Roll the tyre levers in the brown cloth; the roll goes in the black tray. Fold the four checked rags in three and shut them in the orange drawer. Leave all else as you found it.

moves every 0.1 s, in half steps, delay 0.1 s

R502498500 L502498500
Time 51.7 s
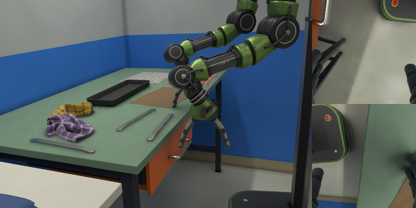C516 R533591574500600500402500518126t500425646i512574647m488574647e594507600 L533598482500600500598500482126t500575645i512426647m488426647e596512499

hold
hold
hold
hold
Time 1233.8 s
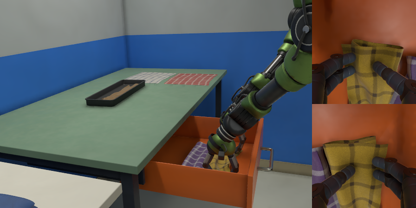C516 R567626529500600500589500454026t500477646i512521647m488521647e637506537 L546626474500600500404500529026t500522645i512479646m488479647e589506418

R500502506 L495500498
R500502506 L497502497
R500504506 L497502497
R500504506 L497502497
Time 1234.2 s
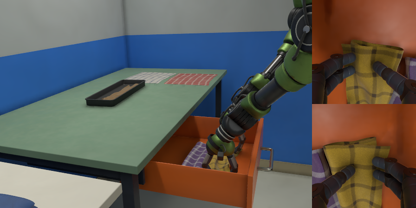C516 R567627530500600500589500454026t500477646i512521647m488521647e637506537 L545626474500600500404500530026t500522645i512479646m488479647e589506419

R500504506 L495502498
R502504506
Rt500500499
hold
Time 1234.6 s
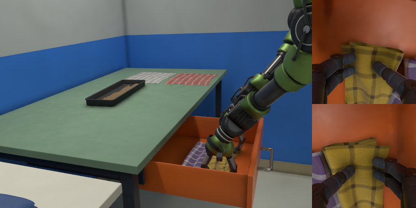C516 R567627531500600500589500454026t500477646i512521647m488521647e637506537 L544627474500600500404500529026t500522645i512479646m488479647e589506419

hold
hold
R503496501 L500492500
R503486501 L500484500
R503470501 L502468499
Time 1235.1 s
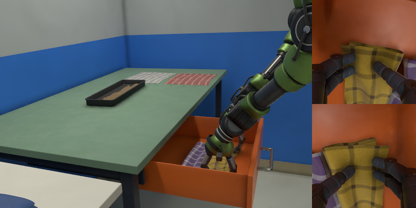C516 R567627531500600500589500454026t500478645i512521647m488521647e637506537 L544626474500600500404500530026t500522645i512479646m488479647e589506419

R500452500 L500452500
R496432502501502502500 L496432502501498502500
R493418503502504504500 L493418503502496504500
R488406507503508507500 L487408505503492507500
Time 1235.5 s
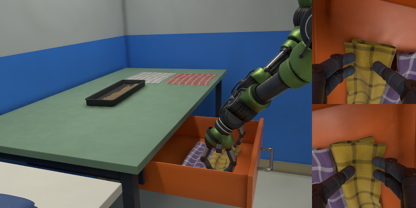C516 R567619531500600500588500453026t500478645i512521647m488521647e643505538 L543618474499600500404499529026t500522645i512479646m488479647e592505414

R484402509504512509500 L483404507504488509500
R480400510505514511500 L480404508504486509500
R479402511505514511500 L478404509504486509500
R479402511504514509500 L476404510504486509500
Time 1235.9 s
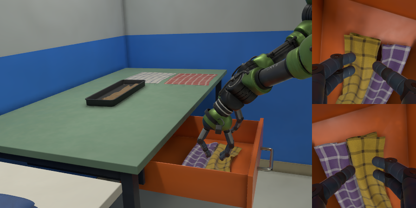C516 R564603533494600502585506448026t500478645i512521647m488521647e651502541 L540603475495600502403494523026t500522645i512479646m488479647e596502406

R479406511502512510500 L478408509504486509500
R482416509502512510500 L480416508504488509500
R483430507503510507500 L485430506505490507500
R489448505502508506500 L489448505502494506500
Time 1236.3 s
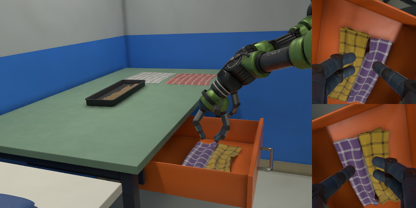C516 R561588534489599504581511442026t500478645i512521647m488521647e657500542 L537588476489599504402489515026t500522645i512479646m488479647e598501402

R491466504 L493466503502496504500
R496482502501502502500
L498492501501498502500
R500496500
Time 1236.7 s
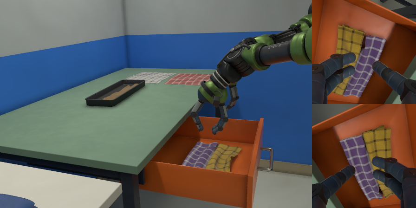C516 R559583535487599505579513440026t500478645i512521647m488521647e658500542 L535582477487599505402487513026t500522645i512479646m488479647e599500401

hold
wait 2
R497500503500502500500t500497501i500503500m500503500 L496500502500498500500t500503500i500497500m500497500
R492498507500506500500 L491498506501494497500
R484496513498512501500t500498500 L483496511501486497500
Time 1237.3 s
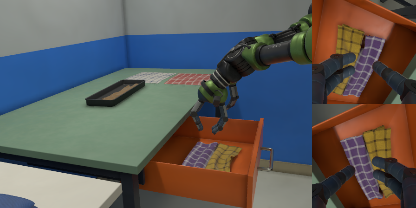C516 R559582535487599505579513440027t500477645i512522647m488522647e658500542 L535582477487599505402486512027t500523645i512478646m488478647e598500401

R476494521497516499500 L474494517501480497500
R466492529495522498500 L465490525502472495500
R458490534494528496500 L456488531502466495500
R453488539494532496500 L450486536501462493500
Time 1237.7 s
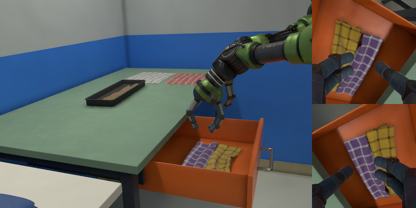C516 R556582538488599505574512434032t500475645i512524647m488524647e655501540 L532581479488599505401488503032t500525645i512476646m488476647e597502405

R450486542496536495500 L448486536501458493500
R448486543496536495500 L447486539501458493500
R446486543497536497500 L446486537500456494500
R445488544497536497500 L442488539500458494500
